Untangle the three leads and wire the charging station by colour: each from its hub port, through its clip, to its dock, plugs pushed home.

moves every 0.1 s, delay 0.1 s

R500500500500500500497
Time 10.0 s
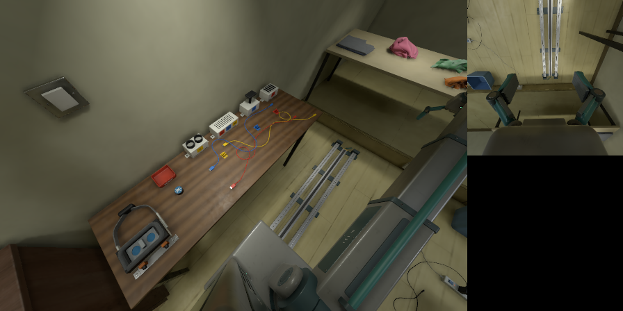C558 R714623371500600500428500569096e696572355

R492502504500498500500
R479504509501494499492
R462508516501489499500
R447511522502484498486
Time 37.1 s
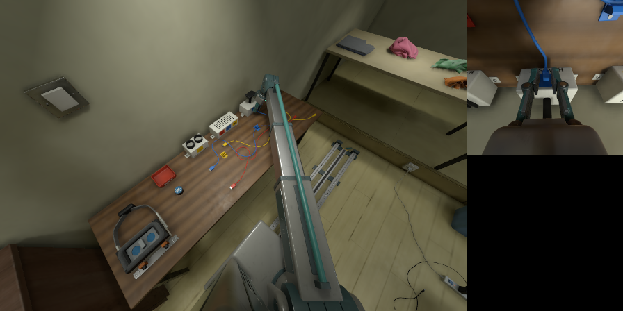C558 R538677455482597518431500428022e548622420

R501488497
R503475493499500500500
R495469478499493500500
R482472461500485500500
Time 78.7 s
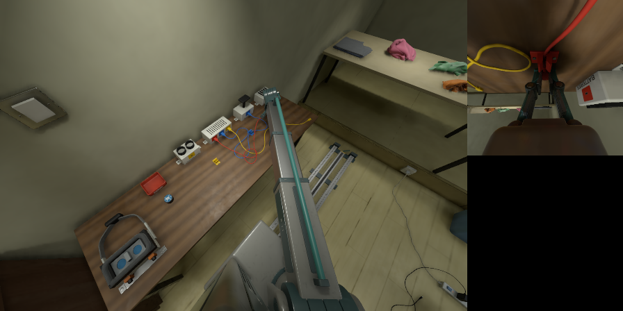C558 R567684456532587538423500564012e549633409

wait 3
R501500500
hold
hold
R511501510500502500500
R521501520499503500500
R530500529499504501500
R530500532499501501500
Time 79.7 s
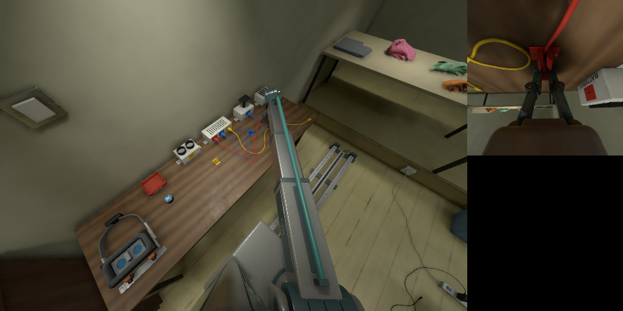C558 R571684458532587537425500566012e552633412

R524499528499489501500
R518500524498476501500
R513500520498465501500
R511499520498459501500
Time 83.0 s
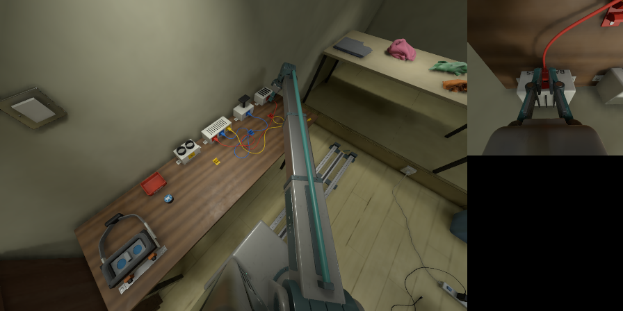C558 R565677482482597517431500428012e573622448

R491501508
R491501510
R492501509
hold
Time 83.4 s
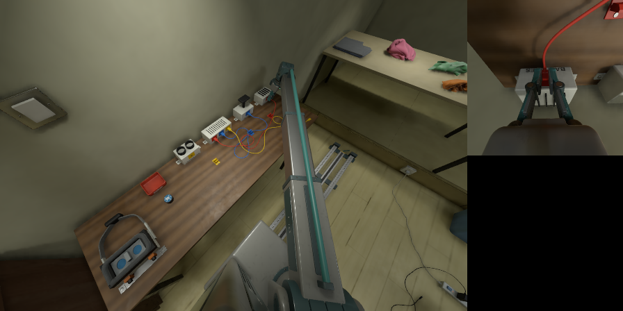C558 R563677484483597516431500428012e570622450

hold
R496501505
R498501503
R501501500
R502501498
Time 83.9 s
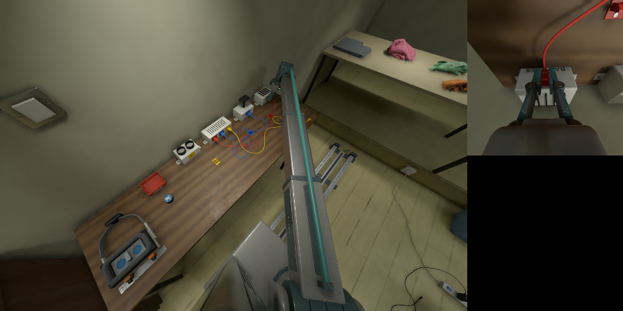C558 R563677484483597516431500428012e571622450

R502501498
hold
hold
R501501498500500500510
hold
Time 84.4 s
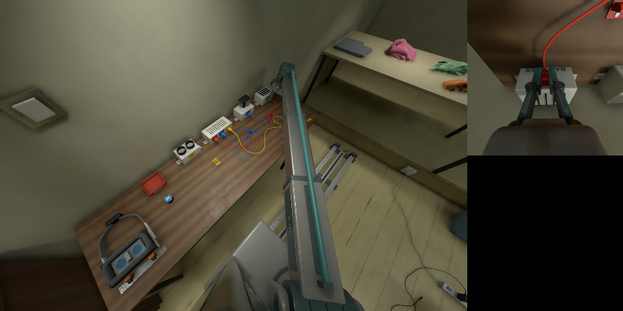C558 R564677483482597517431500428012e572622449

hold
hold
hold
hold
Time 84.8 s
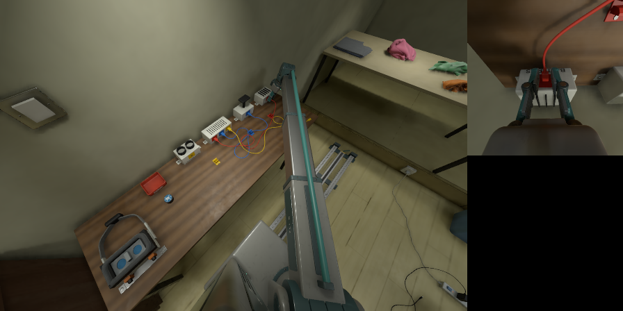C558 R564678483482597517431500428022e572622448

R501493499
R502480498
R503471491499494499500
R502469481498484498500
R500478471498472497500
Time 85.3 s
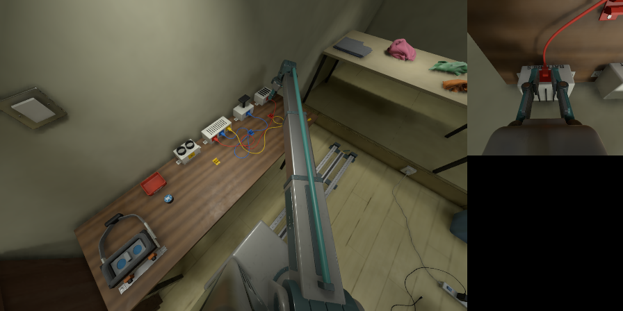C558 R565672482482597517432500427022e572617447

R497488463497461496500
R495497458497455495497
R495502457498452494500
R495503457499452494500
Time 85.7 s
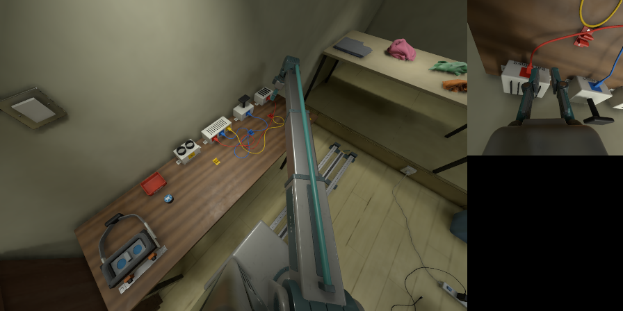C558 R565667471482598507466500406022e572612442

R495503456500452493500
R495503456500452493500
R495502456501452493500
R495502457502451494500
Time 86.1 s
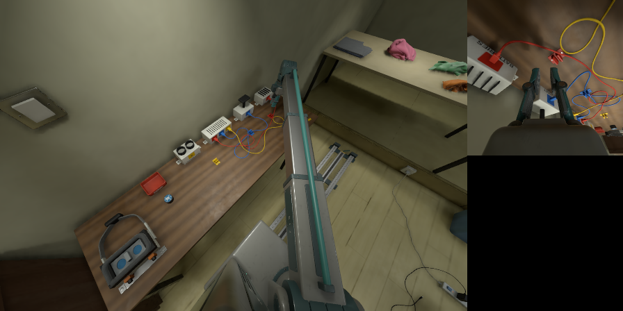C558 R563668456489599498522501402019e567612432

R494502458503451495497
R495503460504453495500
R496505463504456496500
R497511471503466497500
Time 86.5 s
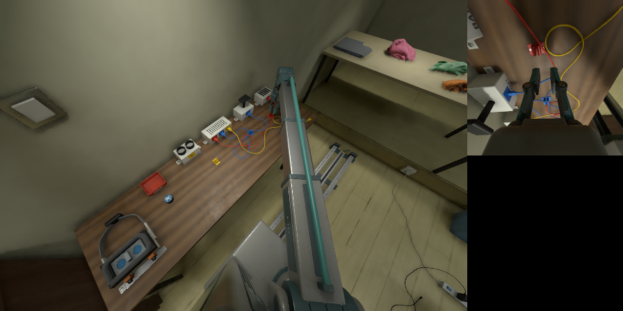C558 R561669441497600497571500430018e562612418

R498518482502479498500
R499520492
hold
hold
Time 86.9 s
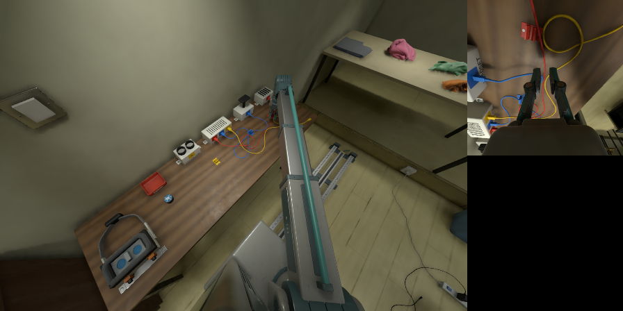C558 R561674433500600500589500455016e559617408

R500501500
hold
hold
R499510500
R498520501
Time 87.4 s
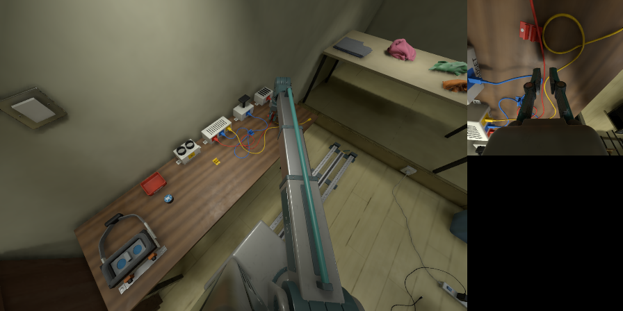C558 R561675433500600500589500455016e559618408

R498525501
R498524501
R499519500
R500516500
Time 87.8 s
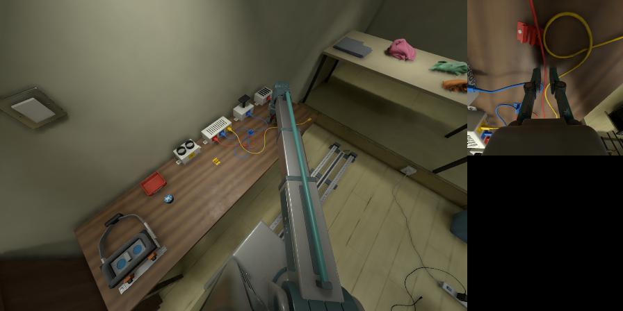C558 R560682433500600500589500455016e559624408

R500511500
hold
hold
R500502500500500500492
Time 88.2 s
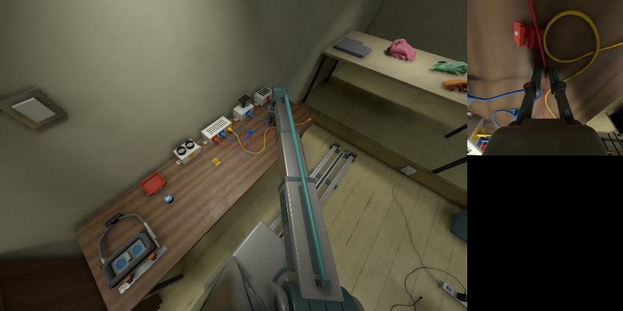C558 R560686433500600500589500455016e559628408

R500502500500500500492
R500502500500500500492
R500502500500500500487
R500501500
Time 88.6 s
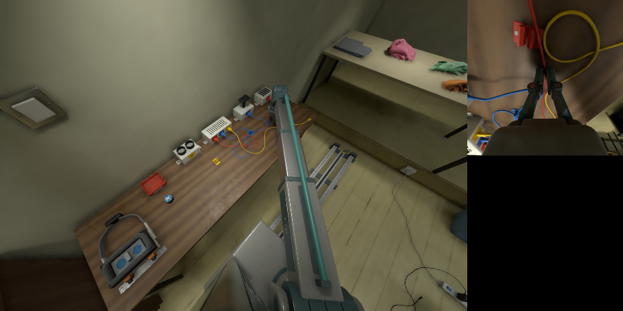C558 R560686433500600500589500455006e559628408

hold
hold
hold
hold
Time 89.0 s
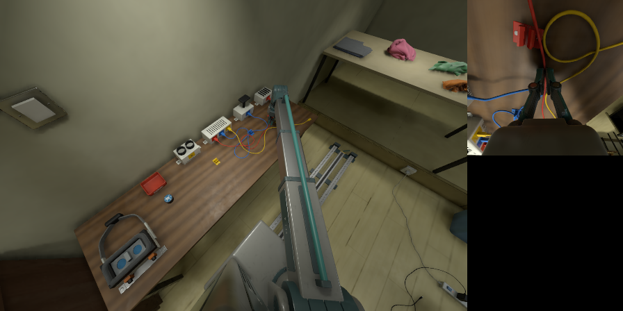C558 R560686433500600500589500455003e559628408

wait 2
R500489501
R499479504500502500500
R497475515500510500500
R494481526500520500500
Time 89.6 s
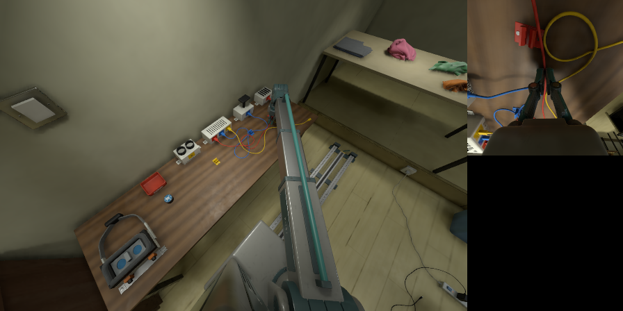C558 R560683434500600500589500455003e559625408

R493490533500524500500
R494496530500521500500
R496498519500514500500
hold
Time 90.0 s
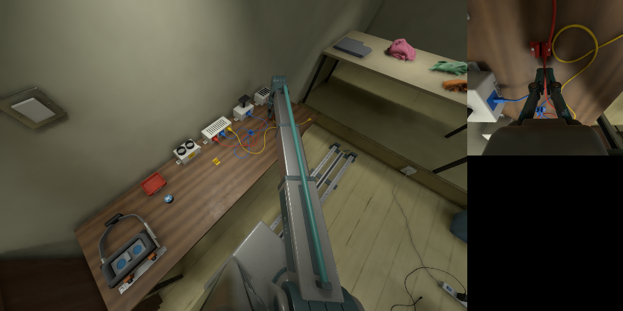C558 R558678443500600500576500435003e557621418

hold
hold
hold
hold
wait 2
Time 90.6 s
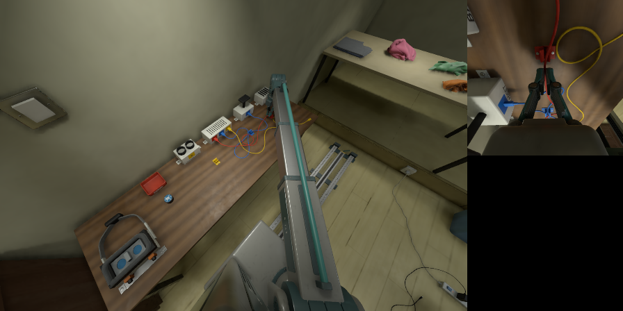C558 R557678445500600500572500431003e556621420

hold
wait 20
R500501500499498501500
R500502500496491504500
R500504499491483507500
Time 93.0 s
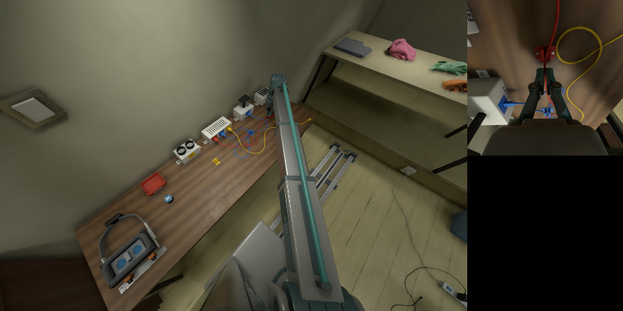C558 R557678445500600500572500431003e556621420

R500505499488477509500
R500506498487477509500
R500509499491483506500
R500512499
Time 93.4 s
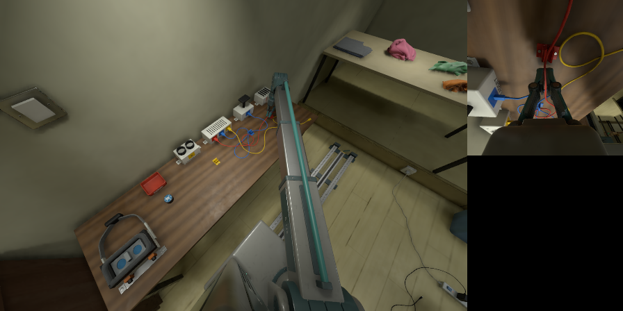C558 R557680445493599487586500449003e560623427

R500514499498497501500
R500514500
R500511500
hold
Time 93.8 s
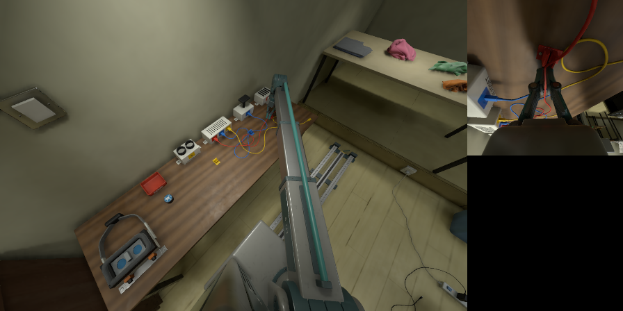C558 R557684444491598482590500456003e561627430

hold
hold
R500500495506496498500
R500501490511492495500
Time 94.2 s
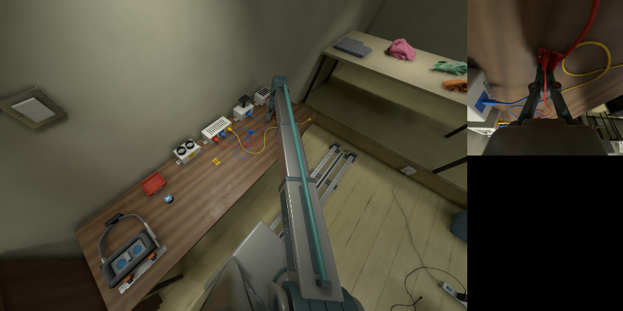C558 R557685444491598482590500456003e561628430

R499501485515490494500
R498501485514492494500
R499501489510495496500
hold
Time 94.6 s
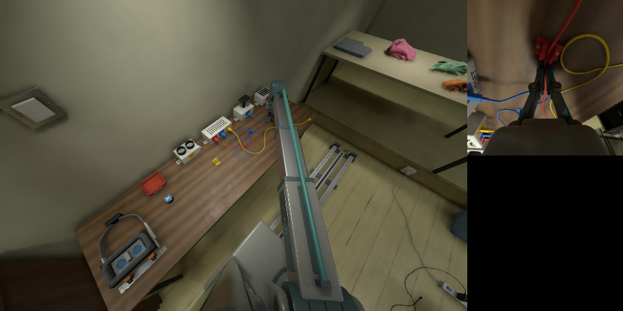C558 R557686440498600497594501465003e558628418

hold
hold
R498499503489504504500
R496497505479508508500
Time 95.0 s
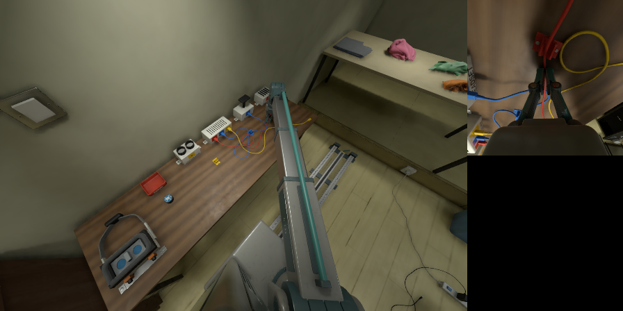C558 R557686439499600500594500466003e556628414

R495496509471511512500
R496496510472510513500
R501498511480504509500
R506500511491497504500
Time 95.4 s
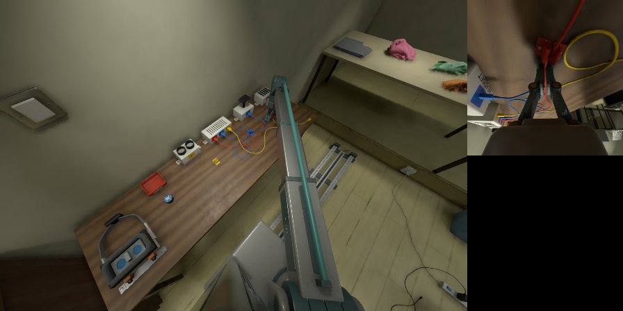C558 R556685441486595471590500456003e561629431

R507501508498495501500
hold
hold
hold
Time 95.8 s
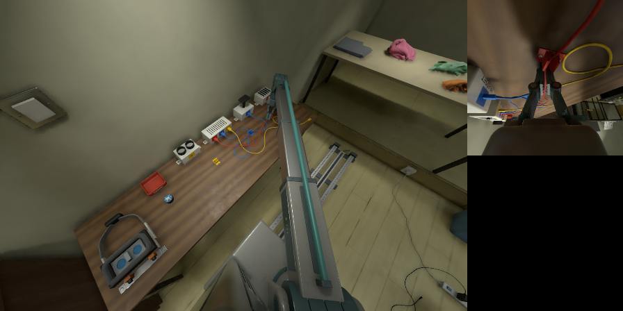C558 R557685444485593466592500460003e564631438

hold
R500500500500500500525
hold
hold
hold
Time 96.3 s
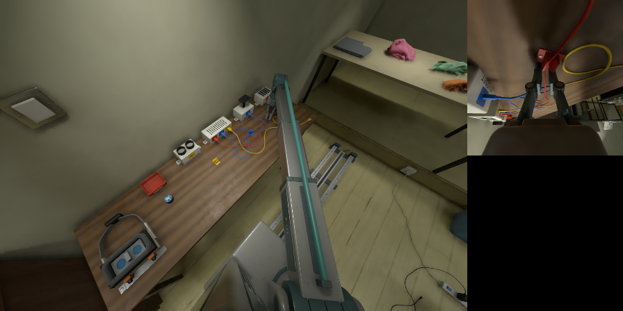C558 R557685444485593466592500460018e564631438

hold
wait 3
R500486500
R501471500500501500500
R505459500500507500500
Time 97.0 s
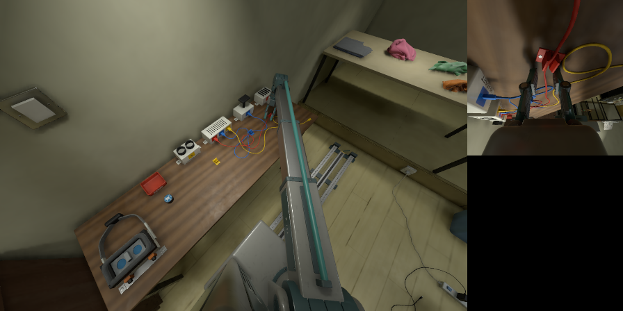C558 R557684444485593466592500460028e564630438

R511459500501516500500
R518470499501530500500
R523482499501541499500
R528493499501548499500
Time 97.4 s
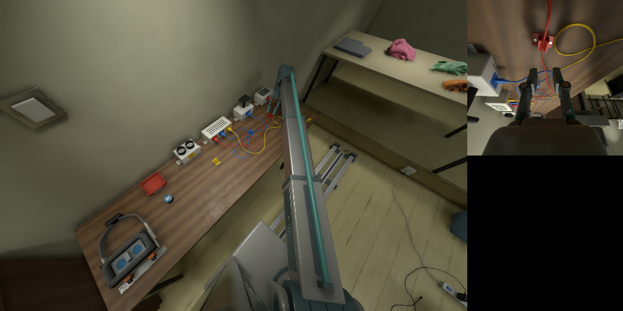C558 R560671444480593470584500445028e569618436

R530498500501551499500
R531499500501552499500
R531499499500552498500
R531499499500551498500
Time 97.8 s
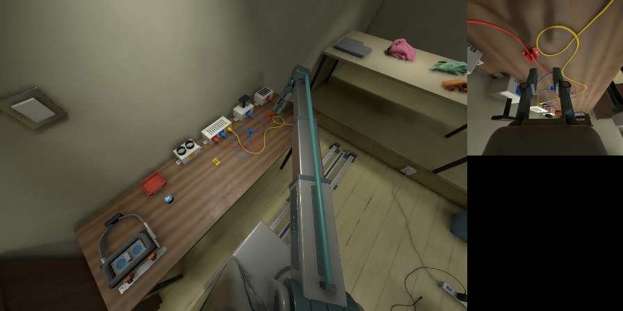C558 R570669444468594486540500408028e584616427

R531499499500551498497
R532499499500551498500
R532499499500551498500
R532499499500552498500
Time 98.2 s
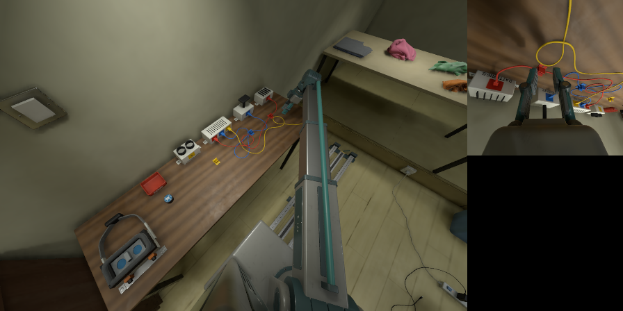C558 R581669444468595506480500402026e594615416

R532499499499552498500
R532499499499552499500
R533499499499551499500
R533499499499551499500
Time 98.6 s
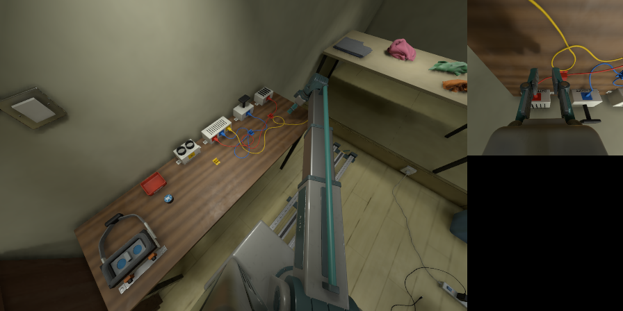C558 R592669444479595522427500431025e598615407

R533499498498551499500
R532500498498552500500
R533500498498552500500
R532499498498552500500
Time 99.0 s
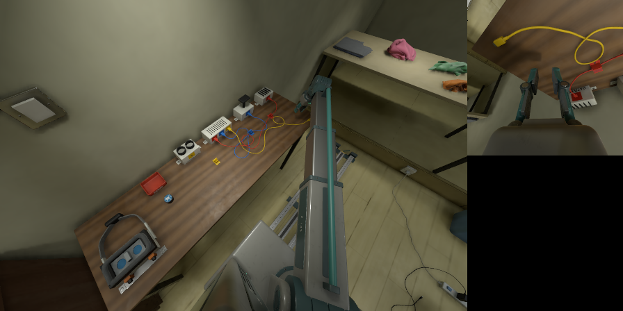C558 R604668443496596528401500485025e599614403

R533499498498551500500
R532499497498551500500
R532500497499551501497
R529501497499549501500
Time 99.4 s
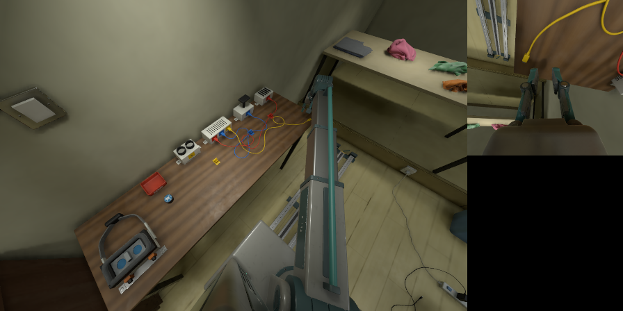C558 R615668443512596524410500544025e601614405

R526505497499545501500
R518514498499531500500
R511521499
R504518499
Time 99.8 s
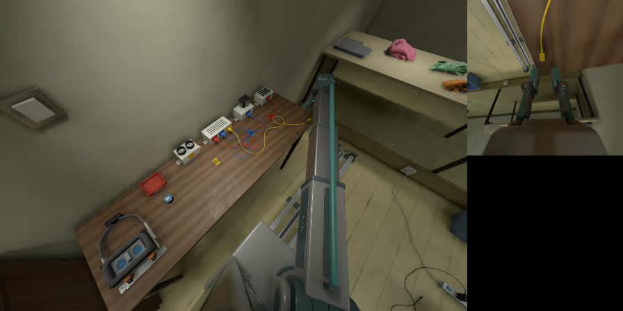C558 R624670442521597514445500584022e605615410

hold
R500503500
hold
hold
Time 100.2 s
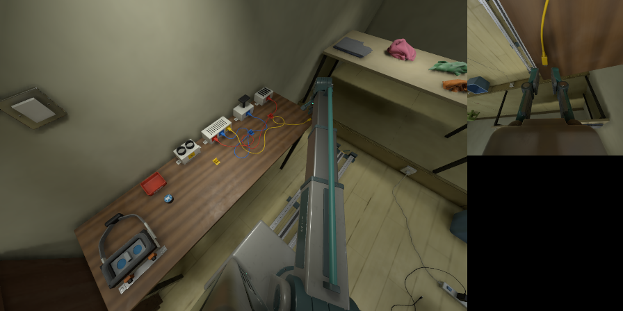C558 R625674442521597513449500586022e606619411

R500510500500497500500
R501519499500495500500
R501524499500495500500
R501522499500496500500
